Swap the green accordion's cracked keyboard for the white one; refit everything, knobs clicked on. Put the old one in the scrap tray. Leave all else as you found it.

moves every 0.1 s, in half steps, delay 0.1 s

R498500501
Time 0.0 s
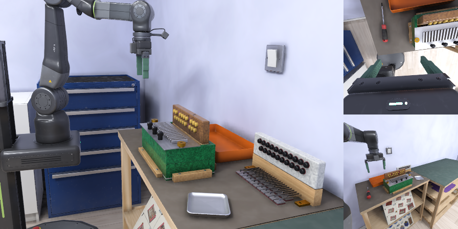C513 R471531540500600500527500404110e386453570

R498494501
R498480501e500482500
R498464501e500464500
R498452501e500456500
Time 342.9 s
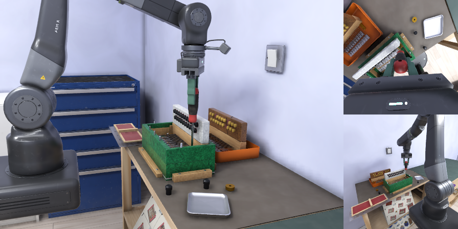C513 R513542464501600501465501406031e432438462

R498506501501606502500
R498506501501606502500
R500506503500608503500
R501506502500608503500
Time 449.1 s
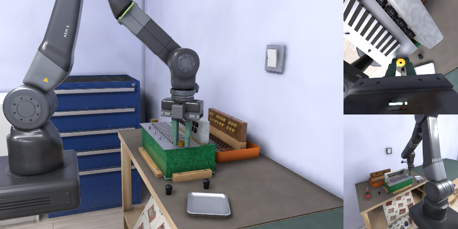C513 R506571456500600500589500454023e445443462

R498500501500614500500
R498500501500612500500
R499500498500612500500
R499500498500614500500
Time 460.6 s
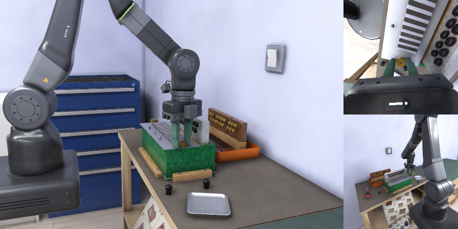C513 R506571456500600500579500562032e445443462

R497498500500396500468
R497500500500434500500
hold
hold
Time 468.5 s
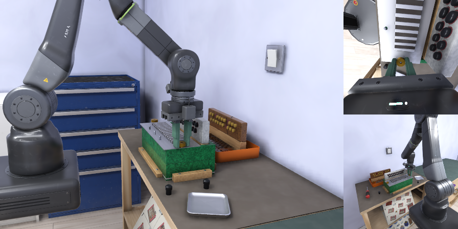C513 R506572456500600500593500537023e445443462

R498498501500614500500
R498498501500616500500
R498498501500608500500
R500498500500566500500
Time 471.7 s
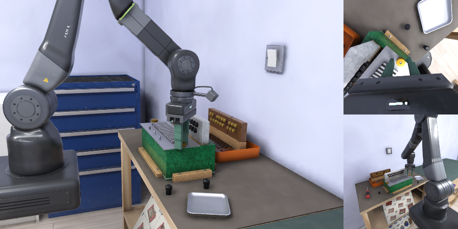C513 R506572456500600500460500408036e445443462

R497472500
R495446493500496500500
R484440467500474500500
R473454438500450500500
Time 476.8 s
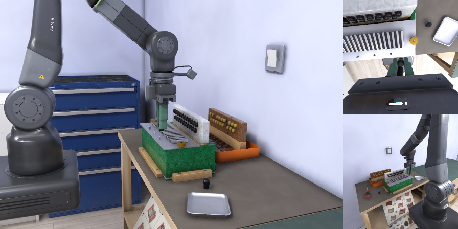C513 R491560465500600499531499405017e425437462

R497522520
R499508506
hold
hold
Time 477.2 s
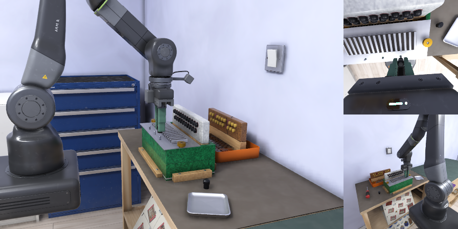C513 R490564471500600500531500405017e428437465

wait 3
R500502500
R500506500
R500508500
R500508500
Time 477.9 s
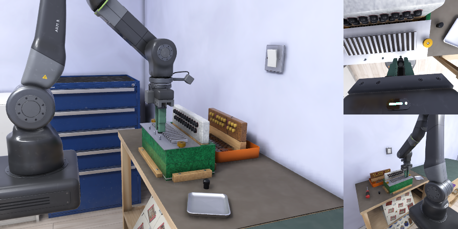C513 R490565471500600500531500405017e428438465

R500508500
R500508500
R500508500
R499508498
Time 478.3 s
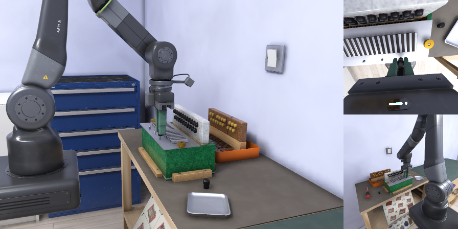C513 R490567471500600500531500405017e430438465

R500500500
R500498500
hold
hold
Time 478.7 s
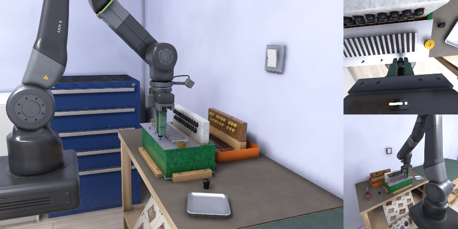C513 R490567471499600500531500405017e431438466

hold
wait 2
R497500500499498498500
R497502500
R497504500
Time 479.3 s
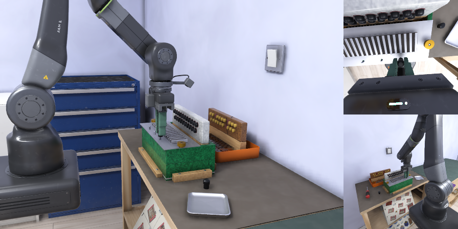C513 R490567471501600500532500405017e430438466

R497506500
R500498500
hold
hold
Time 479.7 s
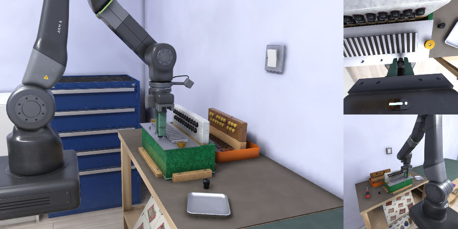C513 R490568471500600500532500405017e431438466

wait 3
R497500500
R496502498
R498506497
R499508498501502502500
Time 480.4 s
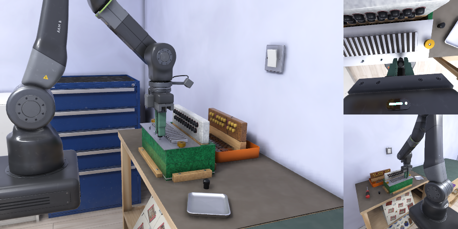C513 R490568471501600500532500405017e430438466

R500498500500500500500
R499494498
hold
hold
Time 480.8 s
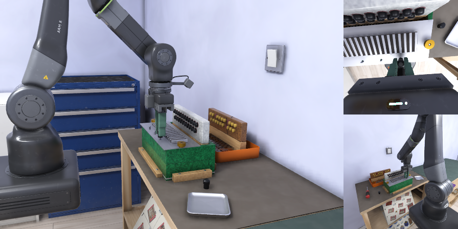C513 R490568471501600500532500405017e431438466

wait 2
R499504498500502503500
R499510498
R499512498
R499510498
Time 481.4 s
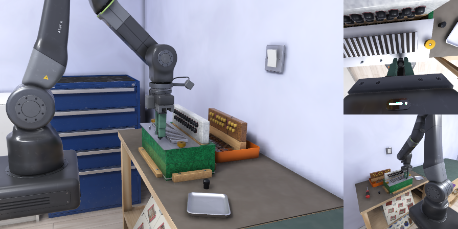C513 R490569471499600500531500405017e432439466

R497510500
R497514500
hold
hold
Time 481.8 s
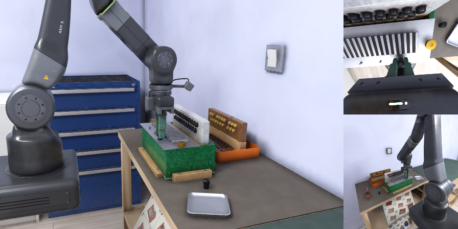C513 R490570471500600500531500405017e433439466

R499508498
R499504498
R499500498
R499496498
hold
hold
R499498498500500500500
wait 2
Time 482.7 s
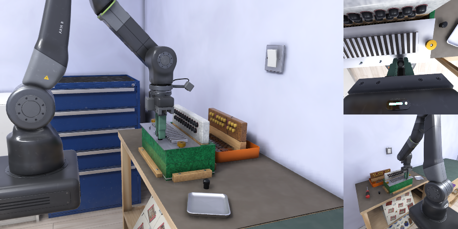C513 R490570471500600500531500405017e433439466

hold
hold
hold
hold
hold
R499500498500500500516
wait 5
R498498501
hold
hold
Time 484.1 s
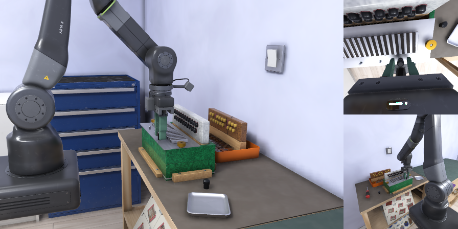C513 R490570471500600500531500405033e433439466

R499496498
R502472496
R509448489
R535444463
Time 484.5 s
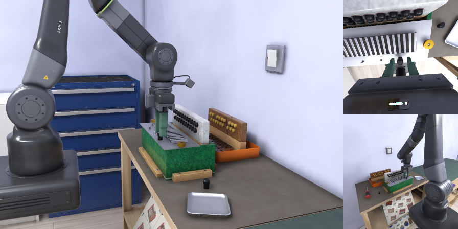C513 R491566471500600500531500405033e431438465

R563454436498500501500
R582474418
R587498412
R582538418
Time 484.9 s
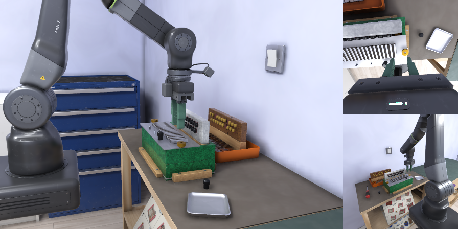C513 R505558456499600500532500405033e433439461

R568572430
R552590446
R539592458499502498500
R523576474
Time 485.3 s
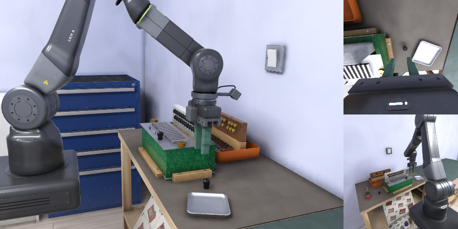C513 R520573442499600500531501405033e454447457

R511554488
R502528496
hold
hold
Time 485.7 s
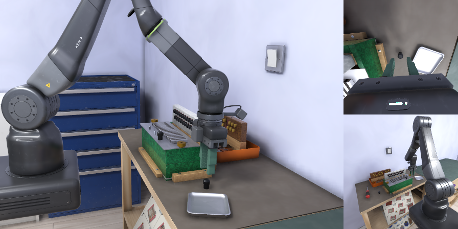C513 R523583439499600500531500405033e465454455

hold
hold
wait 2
R498514501
R498528501
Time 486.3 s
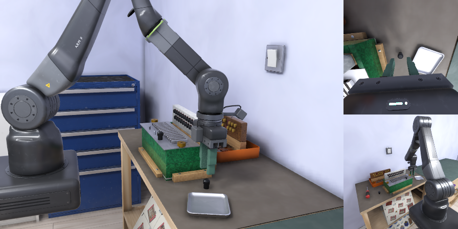C513 R522583439499600500531500405033e465454455

R498534501500498500500
R498534501
R496532501
R497526500
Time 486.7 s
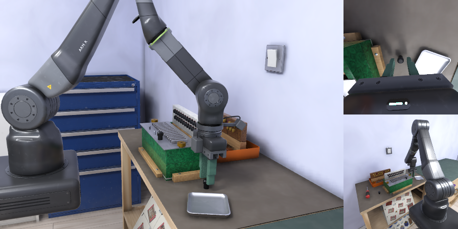C513 R523592440499600500531500405033e470458455

R497514500
R498504501
hold
R498498501500500500467
hold
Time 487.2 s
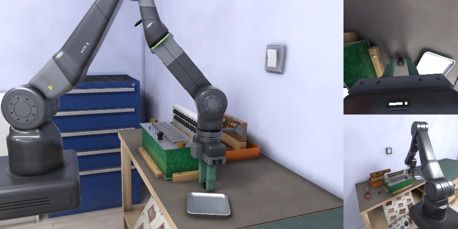C513 R522594440499600500531500405033e472460455

hold
hold
hold
hold
hold
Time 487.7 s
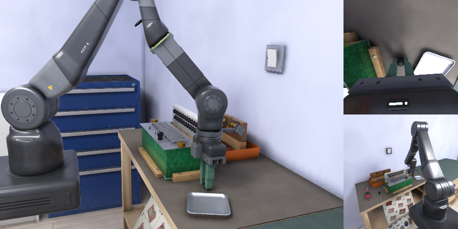C513 R522594440499600500531500405017e472460455

hold
R497476500
R497450502
R493424507
R489406512
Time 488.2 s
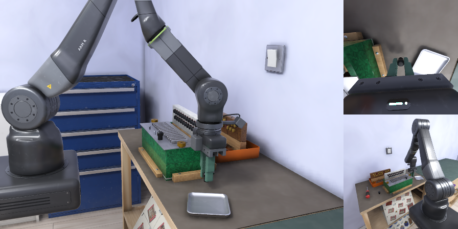C513 R522587440499600500531500405017e469457455

R484390519
R478384528500500500500
R461396549
R443420572
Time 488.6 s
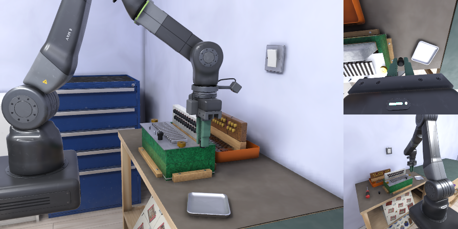C513 R518563445500600500531500405017e451446457

R429454590
R420484598
R418502602
R419512601
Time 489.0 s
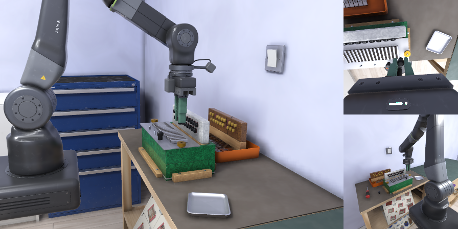C513 R502555465500600499531499405017e432438462

R425522592
R435530578
R455536554
R475538530
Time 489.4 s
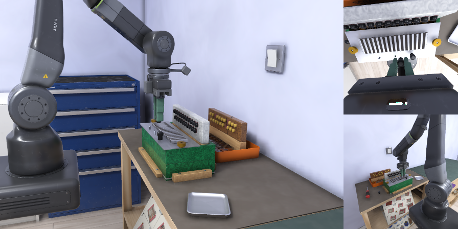C513 R487560483500600499532499405017e424437466

R491526511
hold
hold
hold
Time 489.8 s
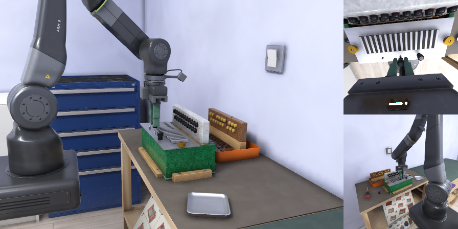C513 R485564485499600500531500405017e426437469

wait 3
R497502500
R497506500
R498508501
R500508500
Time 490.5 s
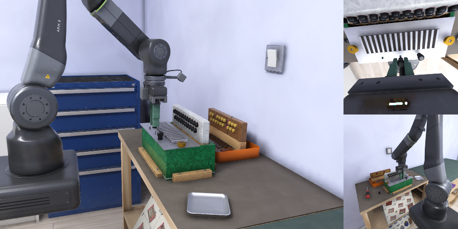C513 R485565485499600500531500405017e426437469

R499508498
R499508498
R497510500
R497510500
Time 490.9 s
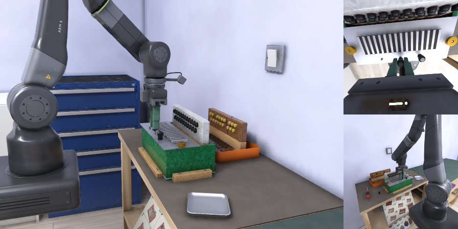C513 R485567485499600500531500405017e427438470

R499508498
R499508498
R500506500
hold
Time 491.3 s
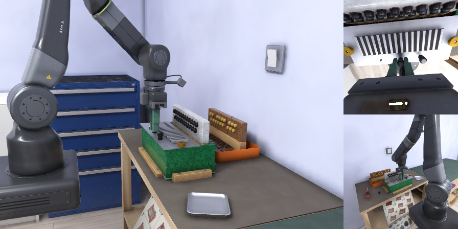C513 R485569485499600500532500405017e429438471

hold
hold
R499504498
R499508498
R499510498
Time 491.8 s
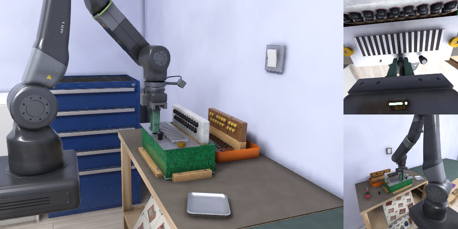C513 R485570485499600500532500405017e430439471

R499514498
hold
hold
R497508500
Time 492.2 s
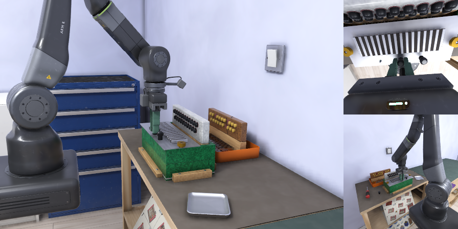C513 R485570485500600500532500405017e430439471

R497504500
R497500500
R499496498
hold
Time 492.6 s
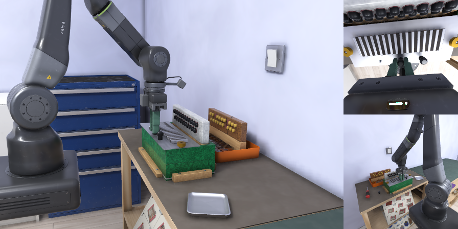C513 R485570485500600500532500405017e430439471

hold
R499498498
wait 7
R499500498500500500516
hold
hold
hold
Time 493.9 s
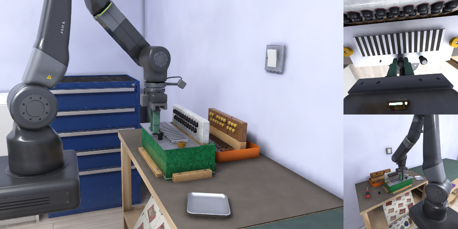C513 R485570485499600500532500405017e430439471

hold
hold
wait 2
R499470506
R499442516
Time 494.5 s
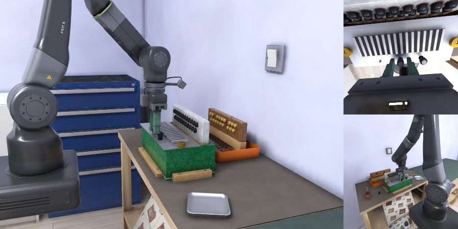C513 R485570485499600500531500405033e430439471

R495430548
R496436584
R495450611
R494468624500500500500
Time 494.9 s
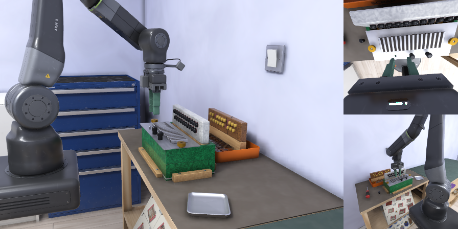C513 R484555499500600500531500405033e421436469

R493498629
R493528625
R495564611
R495590594
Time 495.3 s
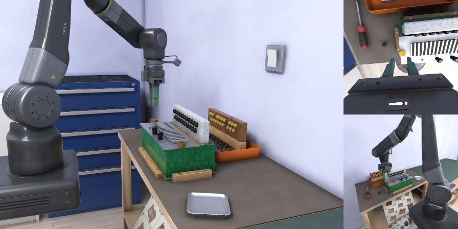C513 R483557526500600499532499405033e424439480

R497600576
R497596558
R498580538
R497558520
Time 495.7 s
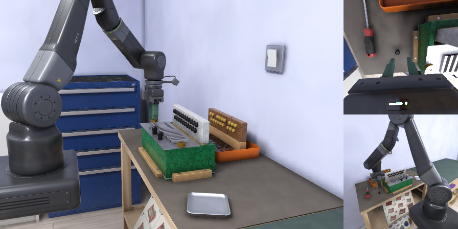C513 R482578542499600499532499405033e434449500

R497530507
hold
hold
hold
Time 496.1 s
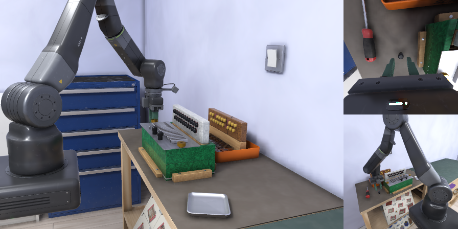C513 R482583544500600500532500405033e437453506

hold
hold
R499498496
R498498494
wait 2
